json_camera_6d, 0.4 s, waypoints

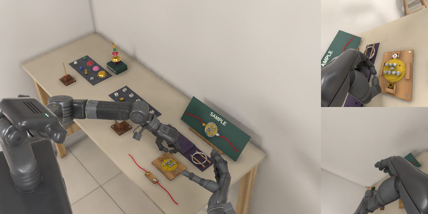R 117 164 1115, -63 -62 46, 77 -42 49, 96, tips 15 -12 123, 21 106 124, 4 106 125, -13 107 122, -28 104 102. L 39 183 1555, 12 74 66, -96 -8 27, 0, tips 17 -34 107, 19 -54 108, 7 -44 69, -10 -41 61, -21 -40 55. Camera 1228, -4 -73 -68
{"right": {"position": [0.117, 0.164, 1.115], "rotation": [0.109, -0.659, -0.745, 0.766, -0.422, 0.485], "gripper": 0.096, "thumb": [0.015, -0.012, 0.123], "index": [0.021, 0.106, 0.124], "middle": [0.004, 0.106, 0.125], "ring": [-0.013, 0.107, 0.122], "little": [-0.028, 0.104, 0.102]}, "left": {"position": [0.039, 0.183, 1.555], "rotation": [-0.254, 0.666, -0.701, -0.959, -0.082, 0.270], "gripper": 0.000, "thumb": [0.017, -0.034, 0.107], "index": [0.019, -0.054, 0.108], "middle": [0.007, -0.044, 0.069], "ring": [-0.010, -0.041, 0.061], "little": [-0.021, -0.040, 0.055]}}

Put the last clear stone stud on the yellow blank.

{"right": {"position": [0.117, 0.164, 1.115], "rotation": [0.108, -0.658, -0.745, 0.766, -0.423, 0.484], "gripper": 0.096, "thumb": [0.015, -0.012, 0.123], "index": [0.021, 0.106, 0.124], "middle": [0.004, 0.106, 0.125], "ring": [-0.013, 0.107, 0.122], "little": [-0.028, 0.104, 0.102]}, "left": {"position": [0.032, 0.232, 1.523], "rotation": [-0.246, 0.661, -0.709, -0.962, -0.079, 0.260], "gripper": 0.000, "thumb": [0.017, -0.036, 0.106], "index": [0.019, -0.052, 0.107], "middle": [0.007, -0.044, 0.069], "ring": [-0.010, -0.041, 0.062], "little": [-0.021, -0.040, 0.055]}}
